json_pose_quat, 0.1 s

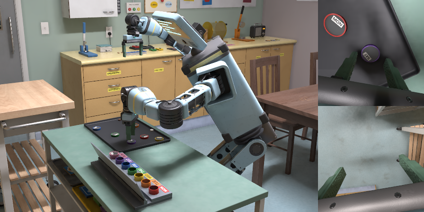R 524 -342 335, 1 0 -100, 76 65 1, 110. L 458 289 45, 1 0 -100, 17 98 1, 55. Base. Camera 223 1935 702, 6 -95 -29, -100 -6 0
{"right": {"position": [0.524, -0.342, 0.335], "rotation": [0.002, 0.421, 0.907, 0.003], "gripper": 0.110}, "left": {"position": [0.458, 0.289, 0.045], "rotation": [0.003, 0.087, 0.996, 0.003], "gripper": 0.055}, "base": [0.000, 0.000, 0.000]}

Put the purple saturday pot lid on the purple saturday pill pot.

{"left": {"position": [0.457, 0.288, 0.031], "rotation": [0.002, 0.088, 0.996, 0.002]}}
